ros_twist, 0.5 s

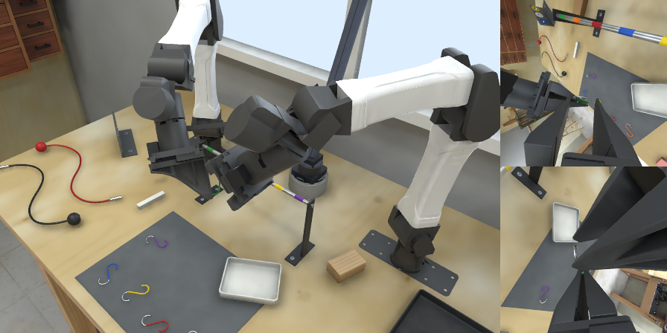R 329 -17 1025, 32 54 -78, 52 59 62, 2. L 290 5 1051, 20 -69 -70, 2 72 -70, 39. Camera 693 402 1516, -60 -52 -61, -66 75 1

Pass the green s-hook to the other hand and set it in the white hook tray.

right_twist: {linear: {x: 0.000, y: 0.000, z: 0.000}, angular: {x: 0.00, y: 0.00, z: 0.00}}
right_gripper: {position: 0.000}
left_twist: {linear: {x: 0.012, y: -0.020, z: -0.003}, angular: {x: -0.05, y: -0.04, z: 0.00}}
left_gripper: {position: 0.020}
